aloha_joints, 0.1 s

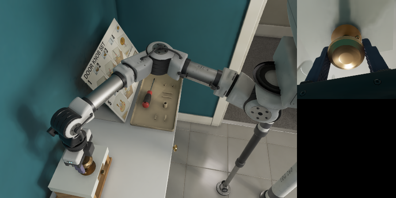R joints 19 98 -91 82 -82 90 63, 782 224 167, 0 1 -100, 0 -100 -1, 53. Torso joints 654. Base. Camera 492 546 926, 13 -63 -76, -98 -19 -1
[0.333, 1.711, -1.584, 1.437, -1.427, 1.570, 1.103, 0.48, 0.654, 0.000, 0.000, 0.000]

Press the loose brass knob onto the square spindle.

[0.332, 1.714, -1.581, 1.431, -1.424, 1.574, 1.099, 0.68, 0.654, 0.000, 0.000, 0.000]
